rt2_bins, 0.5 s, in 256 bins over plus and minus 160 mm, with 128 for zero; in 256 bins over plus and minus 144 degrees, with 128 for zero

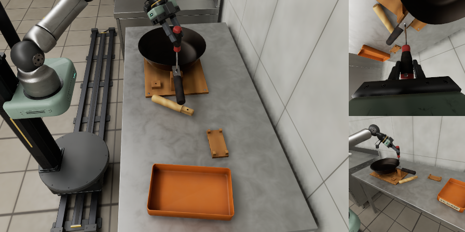R 619 -43 272, 44 -51 -74, 74 67 -2, 33. Base. Camera 519 -885 801, 7 65 -76, 99 -10 0

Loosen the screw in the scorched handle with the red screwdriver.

0 128 127 128 128 128 146 202 128 128 128
